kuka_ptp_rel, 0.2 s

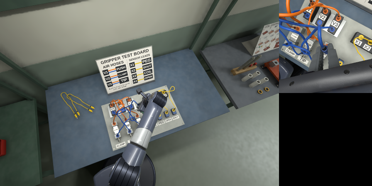R joints 45 24 69 24 88 -91, 444 -255 264, 28 29 -92, 71 -71 -1, 13. Torso joints 438. Base. Camera 209 -142 1086, 35 -16 -92, -34 -94 3

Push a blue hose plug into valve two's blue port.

PTP_REL {A1 -0.28, A2 6.28, A3 -2.26, A4 6.62, A5 2.09, A6 -11.45}
GRIP(0.0)
